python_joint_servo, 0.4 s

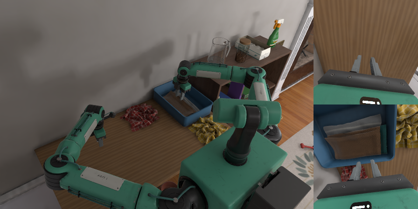R joints 96 51 -99 89 92 -83 -50, 656 -337 166, 6 0 -100, -100 3 -6, 30. L joints 94 37 -103 86 94 -80 -51, 662 213 122, 0 0 -100, -98 17 0, 28. Torso joints 655. Base. Camera -177 554 1158, 57 -49 -66, -62 -78 4
right.servo_j([1.679, 0.892, -1.723, 1.559, 1.604, -1.453, -0.874])
right.gripper.move(0.030)
left.servo_j([1.646, 0.642, -1.794, 1.505, 1.644, -1.395, -0.895])
left.gripper.move(0.028)
torso.move(0.655)
base.move(0.000, 0.000, 0.000)

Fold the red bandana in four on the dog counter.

right.servo_j([1.663, 0.814, -1.712, 1.535, 1.601, -1.451, -0.833])
left.servo_j([1.633, 0.497, -1.789, 1.441, 1.647, -1.385, -0.767])
torso.move(0.656)
